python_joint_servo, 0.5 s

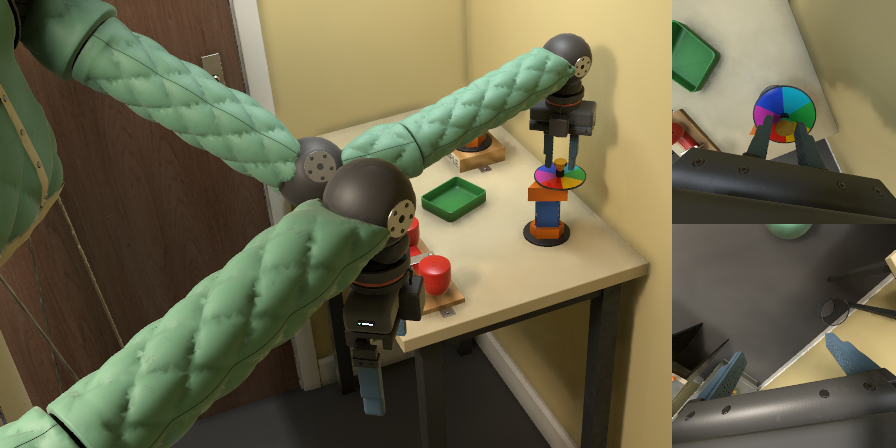R joints 72 48 -72 110 -100 98 -121, 743 -219 386, 0 0 -100, 0 100 0, 110. L joints 53 -3 53 64 -41 -98 -142, 896 575 156, -1 0 -100, 99 -13 -1, 31. Torso joints 911. Base. Camera 937 -899 1072, -26 78 -57, 96 24 -11
right.servo_j([1.263, 0.841, -1.250, 1.915, -1.742, 1.715, -2.114])
right.gripper.move(0.110)
left.servo_j([0.917, -0.052, 0.923, 1.121, -0.719, -1.717, -2.483])
left.gripper.move(0.031)
torso.move(0.911)
base.move(0.000, 0.000, 0.000)

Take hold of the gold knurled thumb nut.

left.servo_j([0.992, -0.105, 1.081, 1.127, -0.875, -1.643, -1.605])
